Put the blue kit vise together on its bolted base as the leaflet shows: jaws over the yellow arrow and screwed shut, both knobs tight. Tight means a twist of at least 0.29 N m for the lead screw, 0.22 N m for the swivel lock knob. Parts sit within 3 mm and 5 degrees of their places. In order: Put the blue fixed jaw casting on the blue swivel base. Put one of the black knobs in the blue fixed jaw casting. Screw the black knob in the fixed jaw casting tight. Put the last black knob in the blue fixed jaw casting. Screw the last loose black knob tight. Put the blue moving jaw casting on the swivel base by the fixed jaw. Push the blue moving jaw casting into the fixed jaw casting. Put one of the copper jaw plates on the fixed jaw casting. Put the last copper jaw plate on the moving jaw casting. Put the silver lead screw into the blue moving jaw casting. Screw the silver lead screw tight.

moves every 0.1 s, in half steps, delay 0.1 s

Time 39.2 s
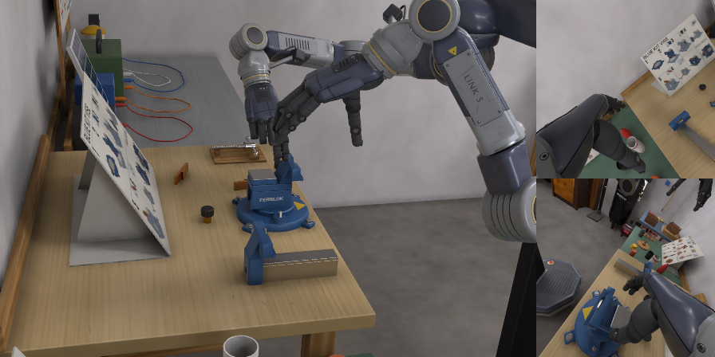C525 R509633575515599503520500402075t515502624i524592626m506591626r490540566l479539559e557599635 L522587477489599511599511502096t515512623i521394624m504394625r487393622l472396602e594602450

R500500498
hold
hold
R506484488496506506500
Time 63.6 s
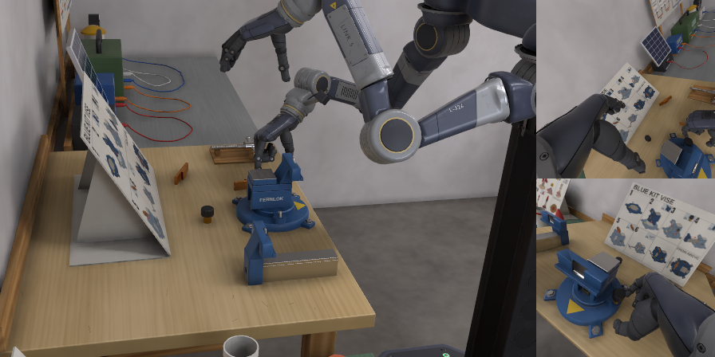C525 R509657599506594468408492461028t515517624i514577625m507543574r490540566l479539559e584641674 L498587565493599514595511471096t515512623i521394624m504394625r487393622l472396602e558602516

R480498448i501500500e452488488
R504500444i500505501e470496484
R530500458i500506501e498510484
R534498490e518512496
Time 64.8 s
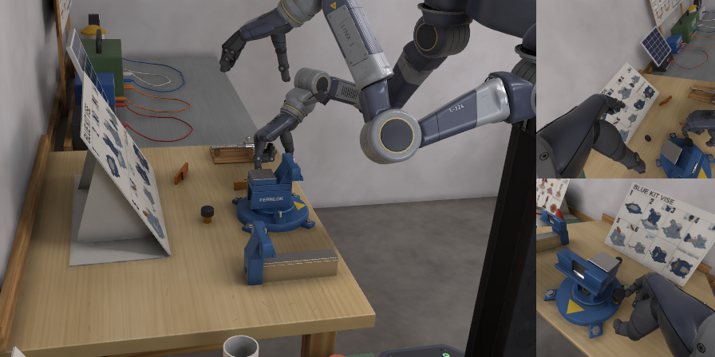C525 R509657599506594468408492461028t515517624i514577625m507543574r490540566l479539559e584641674 L498587565493599514595511471096t515512623i521394624m504394625r487393622l472396602e558602516

R478498452i501500500
R488500462i500504501
Ri500505501
R502498500
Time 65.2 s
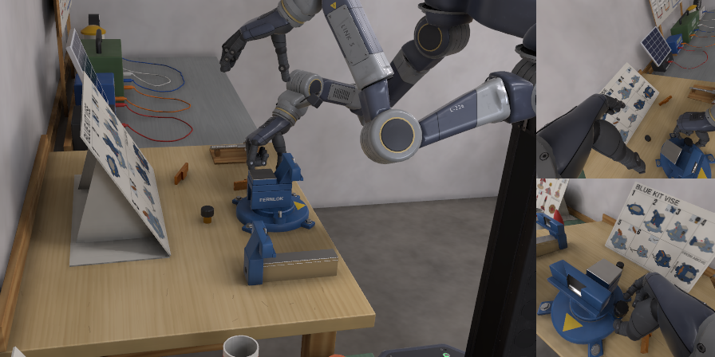C525 R504657592506595468408493461027t515517624i515574625m507543574r490540566l479539559e577639672 L498587564493599514595511471096t515512623i521394624m504394625r487393622l472396602e558602517

hold
R504498496
R518500478e498502496
R532502464e502508490
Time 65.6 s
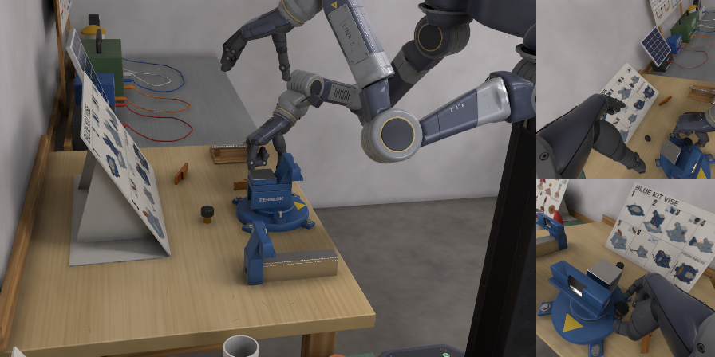C525 R505657591506594468408492461027t515517624i515576626m507543574r490540566l479539559e577639672 L498587565493599514595511471096t515512623i521394624m504394625r487393622l472396602e558602516

R532500486e514510496
R524498516e526508506
R512498530e524504512
R504500530e516500512
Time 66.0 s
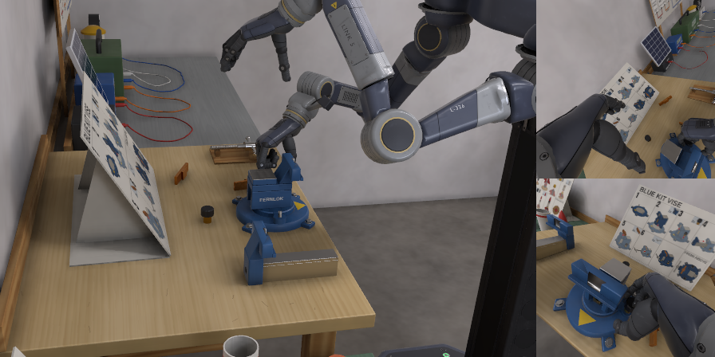C525 R511657590505594468408492461028t515517624i515577626m507543574r490540566l479539559e580641671 L498587564493599514595511471096t515512623i521394624m504394625r487393622l472396602e558602516

R500500534e516498514
R498500540i498494499e516496514
R486500536i498488499e500492512
R474498520i498483499e480488508
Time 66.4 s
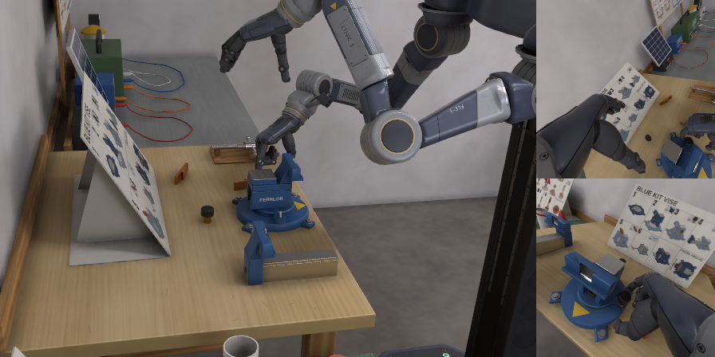C525 R510658596506594468409492460033t515517624i515587626m507543574r490540566l479539559e584641674 L498587564493599514595511471096t515512623i521394624m504394625r487393622l472396602e558602516

R474498482i500486499e460488494
R480498450i500498500e454492482
R506500444i500503500e472502478
R528498458e498510484
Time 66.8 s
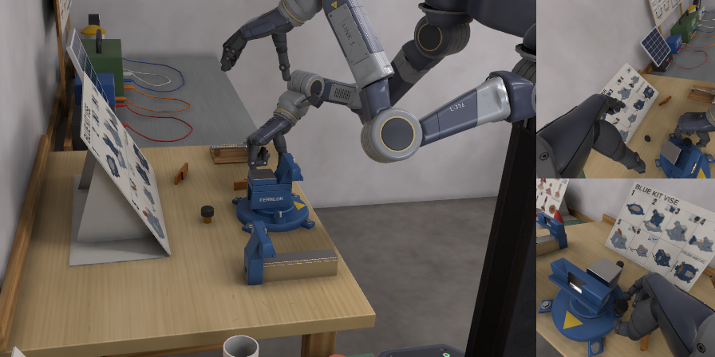C525 R505657591506594468408492461025t515517624i515572625m507543574r490540566l479539559e577639673 L498587565493599514595511471096t515512623i521394624m504394625r487393622l472396602e558602517

R534498490i500503500e518512496
R526498518e528508506
R512500530e524504512
R502500530e516500512
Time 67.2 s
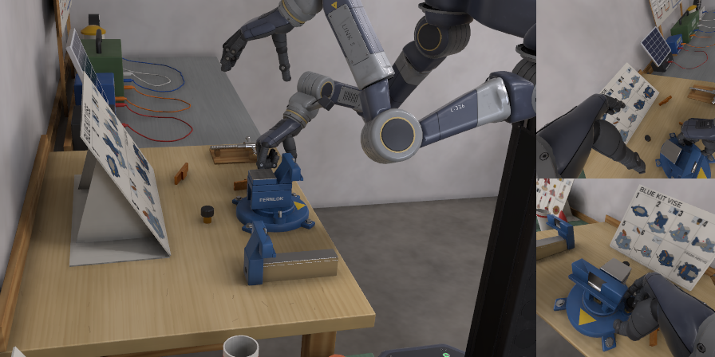C525 R511657590505594468408492461028t515517624i515577625m507543574r490540566l479539559e580641671 L498587564493599514595511471096t515512623i521394624m504394625r487393622l472396602e558602516

R500500534e516498514
R498500540i498493500e516496514
R486500536i498488500e500492512
R474498522i499483499e480488508
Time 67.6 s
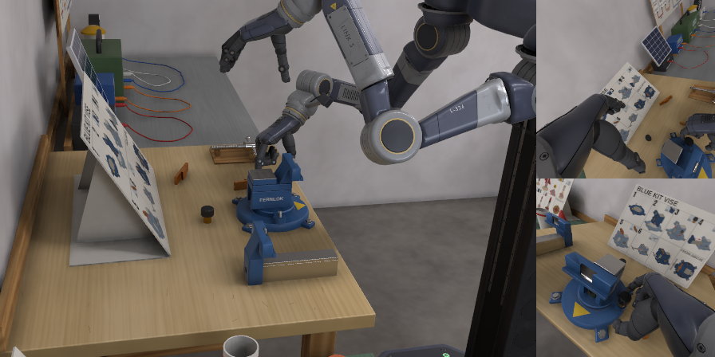C525 R510657596505594468409492460033t515517624i515587626m507543574r490540566l479539559e584641674 L498587564493599514595511471096t515512623i521394624m504394625r487393622l472396602e558602516

R474498484i501486499e460488494
R480500450i500498500e454492482
R504500442i500503500e472502478
R528498458i500505500e498510482
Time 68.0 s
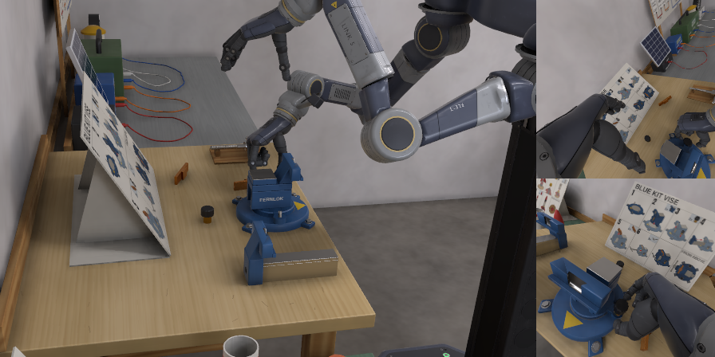C525 R505658591506594468408492461025t515517624i515572625m507543574r490540566l479539559e577639673 L498587565493599514595511471096t515512623i521394624m504394625r487393622l472396602e558602517

R534498490e518512496
R526498520e528508508
R512498530e524504512
R504500528e516500512
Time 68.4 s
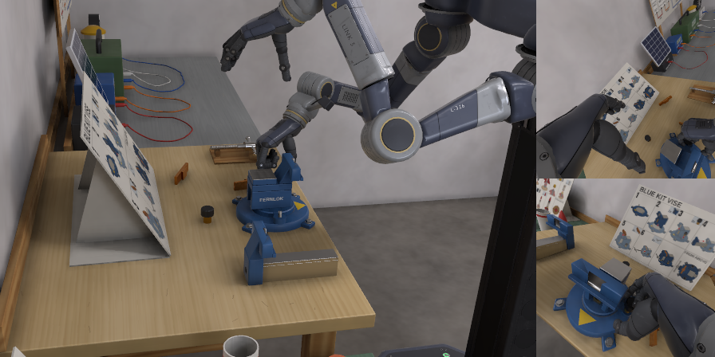C525 R511657590505594468408492461028t515517624i515578625m507543574r490540566l479539559e580641672 L498587564493599514595511471096t515512623i521394624m504394625r487393622l472396602e558602516

R500500534i499497500e516498514
R498500540i498493500e516498514
R486500536i498488500e500492512
R474500520i499483499e480488508
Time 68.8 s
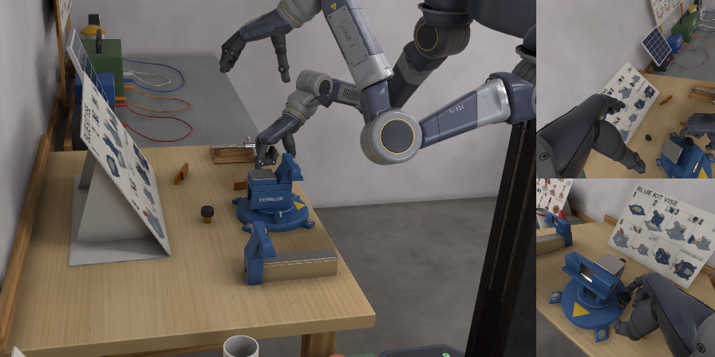C525 R510658596505594468409492460033t515517624i515587626m507543574r490540566l479539559e584641674 L498587564493599514595511471096t515512623i521394624m504394625r487393622l472396602e558602516

R474498484i500486499e462488494
R480498450i500497500e454492482
R504500444i500503500e472500478
R530500458i500505500e498510484
